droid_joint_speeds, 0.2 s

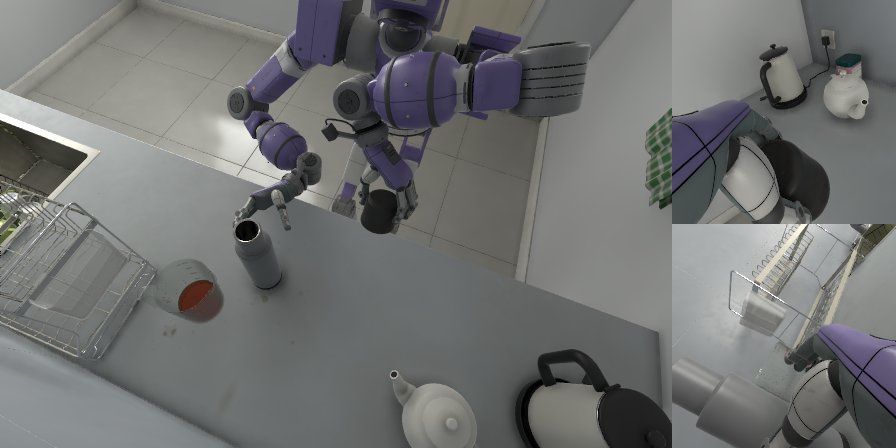R joints 51 46 -64 124 127 81 3, 523 -162 128, 92 39 8, 39 -92 0, 96, tips 15 -12 123, 21 106 124, 4 106 125, -12 107 122. L joints 158 17 -111 119 98 -105 172, 440 88 244, 29 2 -96, -22 -97 -9, 65, tips 16 -7 124, 20 -86 125, 4 -88 125, -12 -82 122. Torso joints 407. Camera 814 129 835, -45 -16 -88, -38 92 2

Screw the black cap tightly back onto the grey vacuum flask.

[0.00, 0.00, 0.00, 0.00, 0.00, 0.00, 0.00, 0.00, 0.000, 0.000, 0.000, 0.000, 0.000, 0.000, 0.000, 0.000, 0.000, 0.000, 0.000, 0.000, 0.00, 0.00, 0.00, 0.00, 0.00, 0.00, 0.00, 0.48, 0.000, 0.000, 0.000, 0.000, 0.000, 0.000, 0.000, 0.000, 0.000, 0.000, 0.000, 0.000, 0.000]
